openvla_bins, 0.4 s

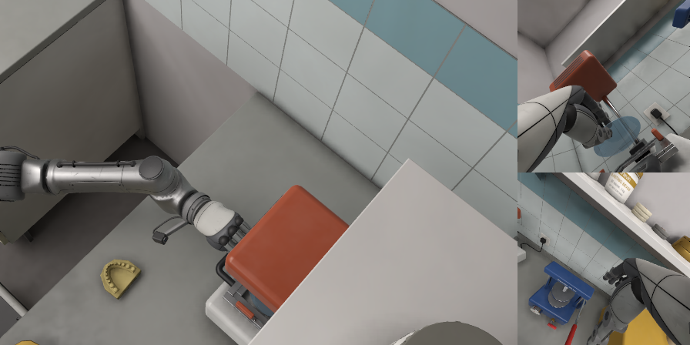R -396 369 687, -9 40 91, 75 62 -20, 104, tips 9 -10 133, 25 112 135, 7 113 135, -11 113 131. L -3 173 1235, 73 67 14, -29 11 95, 0, tips 17 -42 134, 24 -57 135, 6 -55 135, -12 -53 131. Camera 1389, 8 -40 -91

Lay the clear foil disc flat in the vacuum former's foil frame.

128 128 128 128 128 128 255 128 128 128 128 128 128 128 128 128 128 128 128 136 138 131 128 128 128 0 128 128 127 128 128 128 128 128 128 128 128 128
